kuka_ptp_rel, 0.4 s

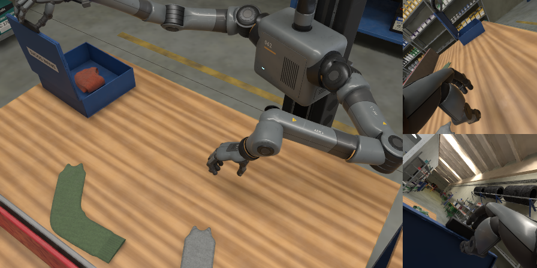R joints 65 60 -12 57 59 -44 -4, 789 -528 366, 70 -3 -72, 72 -2 70, 40, tips 17 19 123, 26 75 125, 6 75 125, -15 76 121. L joints 39 76 -23 120 100 -70 -15, 523 197 113, -1 0 -100, -45 89 0, 50, tips 17 -14 123, 27 -80 125, 6 -80 124, -16 -80 121. Torso joints 528. Base. Camera 1040 746 1045, -41 -55 -72, -80 60 -1

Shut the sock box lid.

R: PTP_REL {A1 -12.55, A2 4.90, A3 6.45, A4 12.76, A5 0.91, A6 -1.17, A7 4.87}
R: GRIP(40.1)
R: SET_ring({ring_x -0.1, ring_y -1.3, ring_z -1.0})
L: PTP_REL {A1 0.36, A2 -0.38, A3 -0.37, A4 -0.39, A5 -0.20, A6 -0.19, A7 -0.02}
L: GRIP(50.1)
